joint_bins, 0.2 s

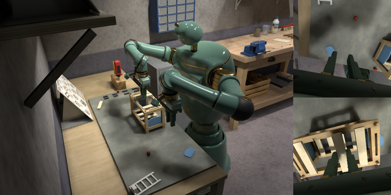R joints 125 18 -95 104 -104 105 53, 449 -25 175, 0 0 -100, -1 -100 0, 21. L joints 112 63 -76 113 -130 137 0, 462 309 199, 0 0 -100, 0 -100 0, 27. Torso joints 209. Base. Camera 852 991 763, -33 -81 -48, -91 41 -7

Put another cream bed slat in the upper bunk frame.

121 135 133 131 131 121 128 0 128 128 128 128 128 128 128 62 128 128 128 128
